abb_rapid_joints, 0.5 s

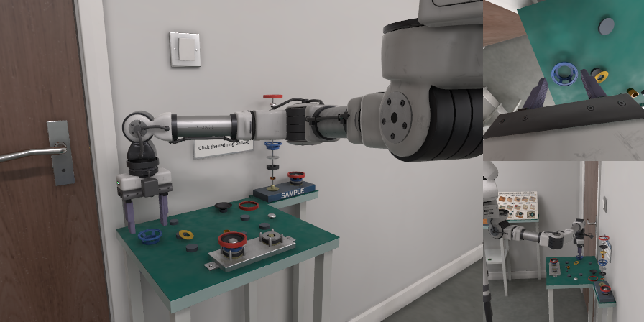R joints 37 82 -88 90 -98 92 -114, 791 81 44, 0 0 -100, -22 -97 0, 64. Torso joints 631. Base. Camera 121 467 354, 67 -70 -22, -73 -69 -2
MoveAbsJ [36.8,82.1,-88.5,90.1,-98.0,91.6,-114.0], vmax, fine, tool0;
g_MoveTo 64.2;
Set_torso [631.1];
Set_base [0.0,0.0,0.0];

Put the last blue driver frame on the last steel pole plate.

MoveAbsJ [37.3,81.1,-89.6,90.5,-99.1,90.5,-114.0], vmax, fine, tool0;
Set_base [-0.1,-0.1,0.0];
